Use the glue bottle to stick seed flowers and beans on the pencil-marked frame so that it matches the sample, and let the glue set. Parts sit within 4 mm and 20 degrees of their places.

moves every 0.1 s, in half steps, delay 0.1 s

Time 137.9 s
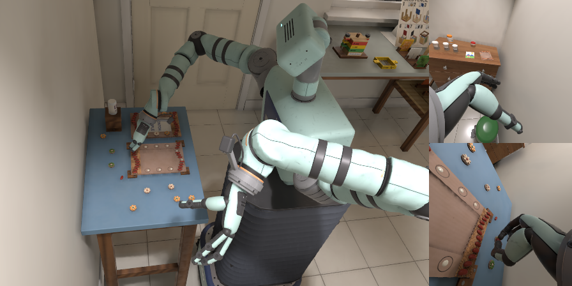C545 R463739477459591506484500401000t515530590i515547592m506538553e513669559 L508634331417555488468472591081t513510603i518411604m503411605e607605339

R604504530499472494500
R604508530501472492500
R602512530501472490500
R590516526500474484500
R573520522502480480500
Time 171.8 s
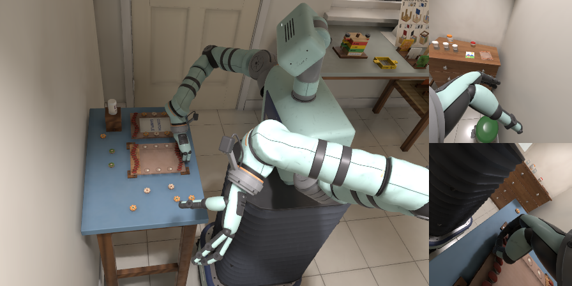C545 R505751477500600500533500406000t514535590i516544592m505537555e524688562 L507634331417555488468472591081t513510603i518411604m503411605e607605339

R496480498i501494496m500501498
R487480495
R481484496t501502499i501498499m500501498
R482492498t501501499i501499499m500500501
R490496499m500499502
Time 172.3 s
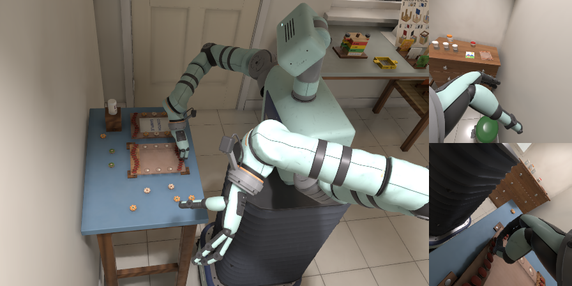C545 R501748477500600500533500406000t514535590i516544592m505538553e522686561 L507634331417555488468472591081t513510603i518411604m503411605e607605339

Ri500499499m500499503
hold
Rm500500502
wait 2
R502494500498500502500t500499500i500500499m500500501
R502492500499500506500t500492501i499508500m500500503
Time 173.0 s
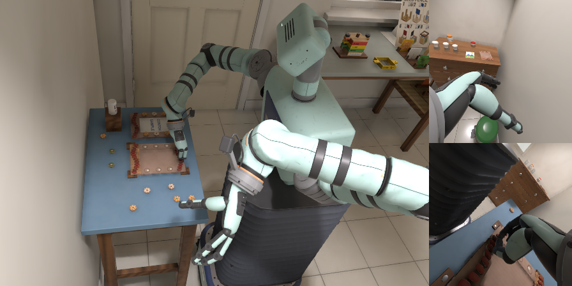C545 R501747476499600500533500406000t514535590i516544592m505537557e522686561 L507634331417555488468472591081t513510603i518411604m503411605e607605339

R502490498497500510500t499484501i498517500m500500504
R499486492494502517500t499482500i497518500m500500505
R497484478493506523500t499488500i498512500
R496484464493512525500t500494500i499505500
R491486441495520525500i500501500
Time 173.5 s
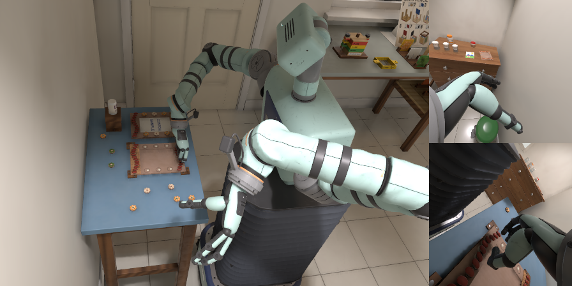C545 R499744472482598495528500404021t513517590i513563592m505537562e524687562 L508634331417555488468472591081t513510603i518411604m503411605e607605339

R486488419495526523500
R483492409496528519500
R483498409498528514500e486580419
R487504423497524510500
R491506443499520508500
